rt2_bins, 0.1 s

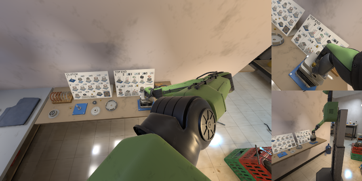R 306 -434 211, 4 5 -100, 87 -50 1, 10, tips 15 29 125, 15 64 125, 7 44 74, -10 40 66. Base. Head -49 54. Camera 98 -55 891, 38 -44 -81, -75 -66 0

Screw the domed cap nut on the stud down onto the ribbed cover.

0 129 129 128 127 129 139 226 128 128 128 128 128 128 128 128 128 128 128 128 128 128 128 128 128
